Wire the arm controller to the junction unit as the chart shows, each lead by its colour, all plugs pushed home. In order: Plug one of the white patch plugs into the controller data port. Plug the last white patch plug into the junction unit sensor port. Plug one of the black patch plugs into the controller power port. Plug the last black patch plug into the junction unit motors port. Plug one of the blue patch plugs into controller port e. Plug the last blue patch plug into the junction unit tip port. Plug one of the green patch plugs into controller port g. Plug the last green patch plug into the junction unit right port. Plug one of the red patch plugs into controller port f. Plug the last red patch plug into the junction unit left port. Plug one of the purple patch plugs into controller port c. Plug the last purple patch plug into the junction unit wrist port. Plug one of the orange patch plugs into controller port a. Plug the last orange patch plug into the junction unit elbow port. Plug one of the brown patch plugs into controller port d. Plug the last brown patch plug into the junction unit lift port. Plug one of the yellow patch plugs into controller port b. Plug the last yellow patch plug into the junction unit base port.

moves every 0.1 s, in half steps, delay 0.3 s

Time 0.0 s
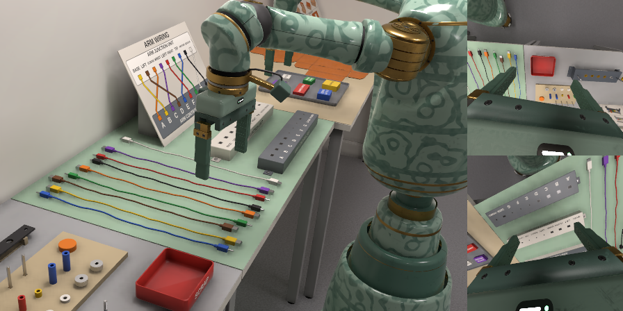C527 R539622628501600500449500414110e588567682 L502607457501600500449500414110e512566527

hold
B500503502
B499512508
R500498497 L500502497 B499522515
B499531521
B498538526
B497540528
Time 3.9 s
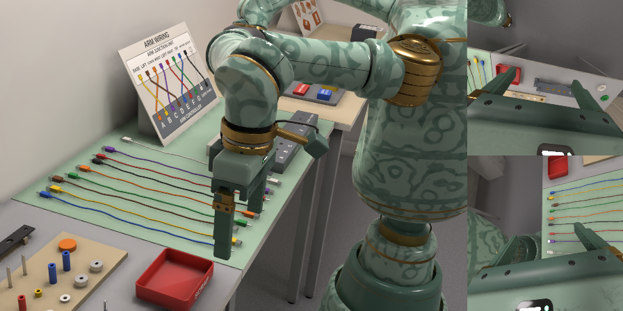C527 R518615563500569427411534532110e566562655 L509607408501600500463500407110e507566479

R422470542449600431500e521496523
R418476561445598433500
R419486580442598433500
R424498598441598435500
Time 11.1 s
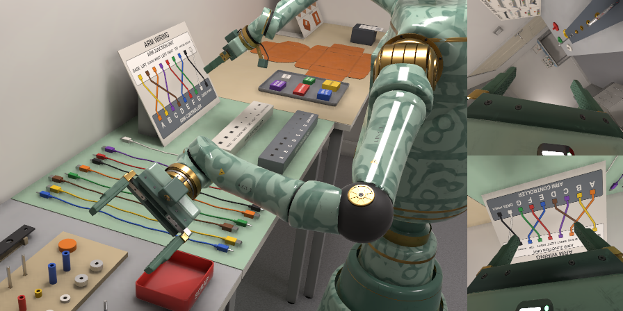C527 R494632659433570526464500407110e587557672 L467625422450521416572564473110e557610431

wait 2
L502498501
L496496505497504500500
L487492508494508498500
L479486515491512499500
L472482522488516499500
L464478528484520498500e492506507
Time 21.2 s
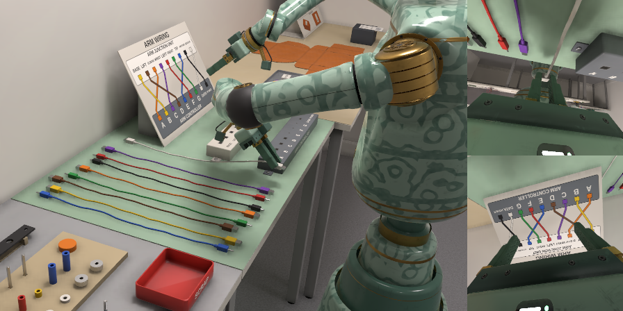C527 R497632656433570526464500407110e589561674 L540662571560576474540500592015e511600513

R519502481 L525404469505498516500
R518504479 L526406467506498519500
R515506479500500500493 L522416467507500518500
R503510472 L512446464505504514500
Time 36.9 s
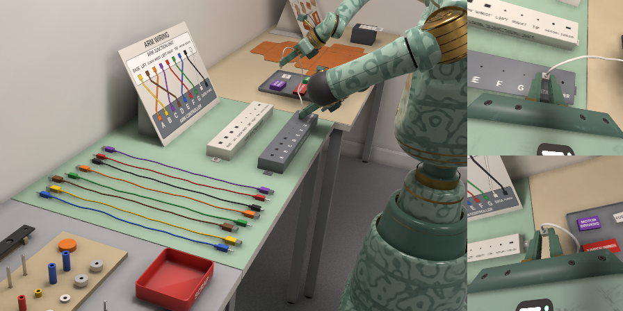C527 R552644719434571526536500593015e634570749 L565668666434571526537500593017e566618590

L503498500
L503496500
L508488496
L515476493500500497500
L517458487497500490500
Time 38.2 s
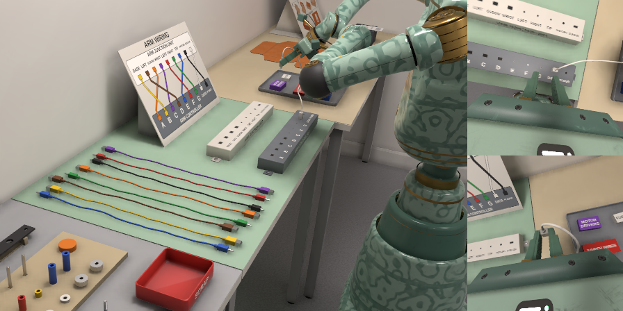C527 R551644719434571525536500593015e633570749 L567645652462591515536500593027e557607579

R458494422 L469484413486498465500e496476418
R455498415 L474486424488498472500e502482432
R456504418 L481490441491500479500
R460524436499500502500 L487492463493500485500
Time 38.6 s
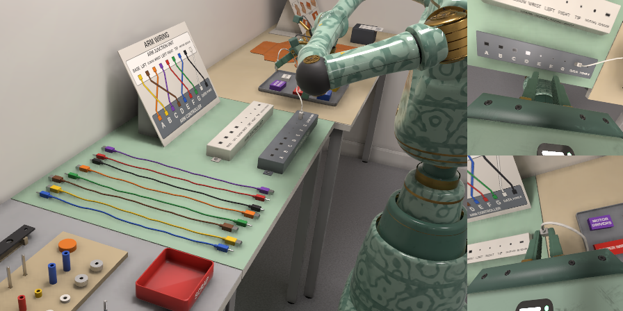C527 R544644706434571526536499593015e622570741 L561641633489599505536499593027e554601560

R465546457 L494496481496500492500
R473560480 L498498493
R484568495
R493558502
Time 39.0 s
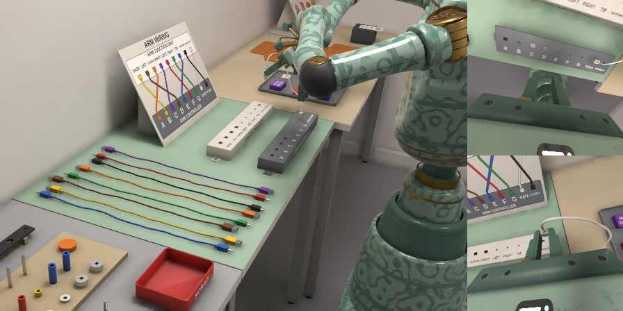C527 R536648693434571526536499593015e612573731 L558639624500600501536499593027e555599553

R498538503
R500522503 L501500498
hold
hold
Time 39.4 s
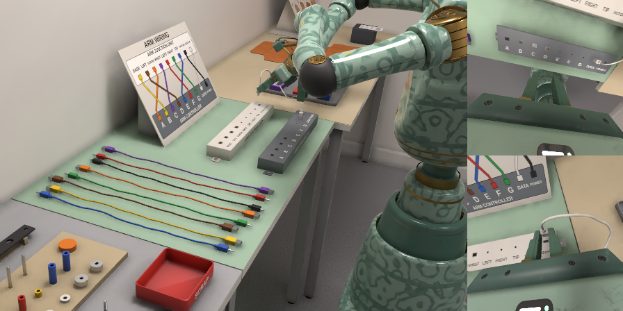C527 R532662691434571525536500593015e608584725 L557639624501600500536500593027e555598552

hold
hold
hold
L502500501
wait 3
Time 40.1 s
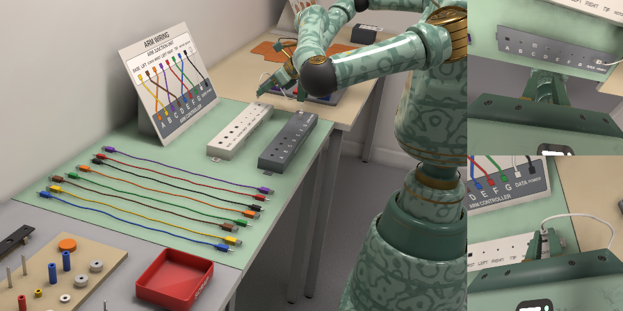C527 R532663691434571525536500593015e608585725 L557639624500600500536500593027e555598552

R502502497
R504506495
R505508494500502500500
R503506492
R503506492
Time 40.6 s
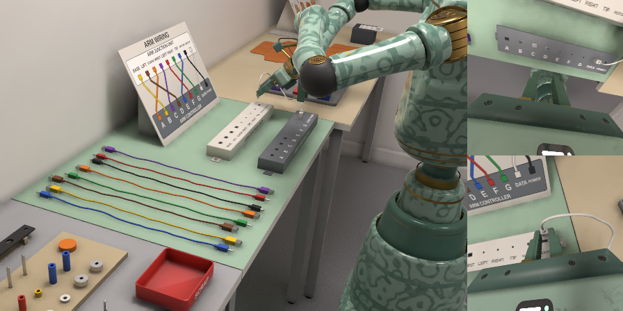C527 R533663691434571525536500593015e608585724 L557640624500600500536500593027e555598552

R504506491
R504508491
R504508495
R503508500e496500495
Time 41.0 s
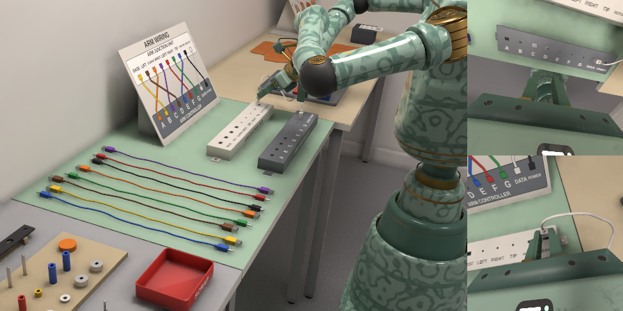C527 R533665690434571526537500593015e608587723 L557640624500600500536500593027e555598552

R503510500
R500510500
R500510500498500499500
R500512500
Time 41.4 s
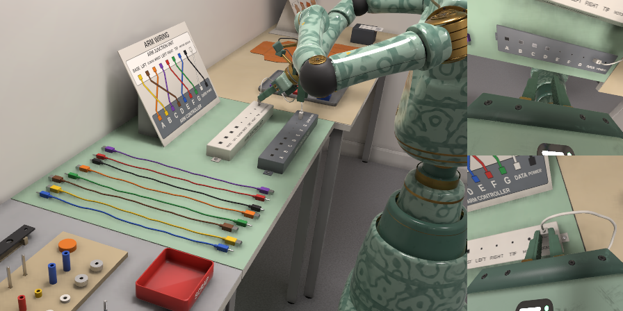C527 R534667689434571526537500593015e607588722 L557640624500600500536500593027e555598552

R500514500
R500516500
R502518501
R502518501
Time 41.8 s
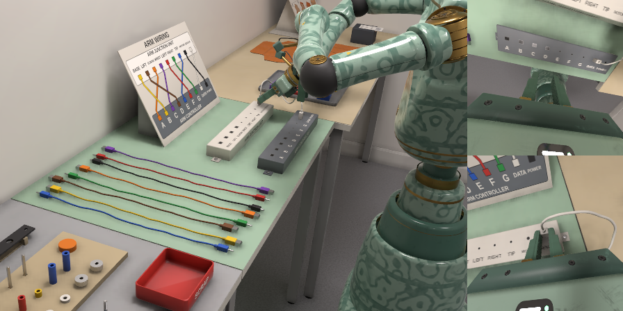C527 R534669689434571526537500593015e607589722 L558639624500600500536500593027e555598552

R500500500
hold
hold
hold
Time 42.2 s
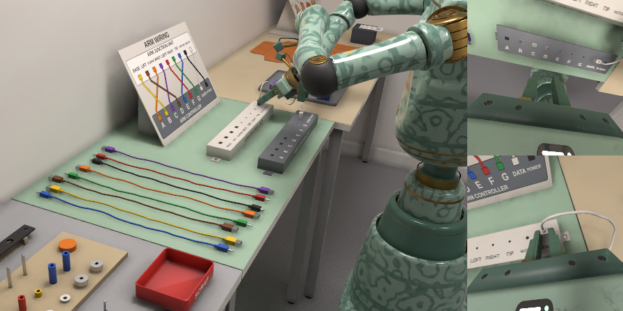C527 R534670689433570526537501593015e607590722 L558639624500600500536500593027e555598552

hold
hold
R500500500500500500514
R500500500500500500512
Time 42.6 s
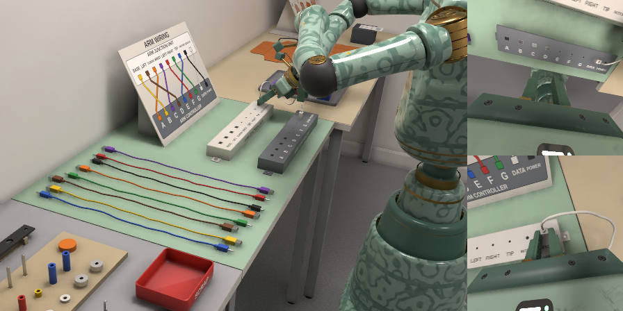C527 R534670689435571525537501593015e607589722 L558639624500600500536500593027e555598552

hold
hold
R503498500
R503496500
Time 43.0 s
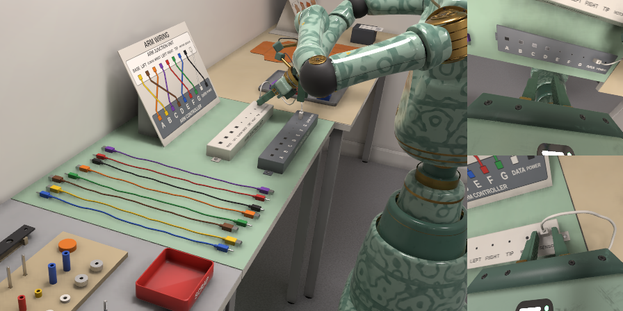C527 R534670689435571526537500593027e607589722 L557640624501600500536500593027e555598552

R507488498
R514476495
R521458498
R525442503
R524426515 L502500501
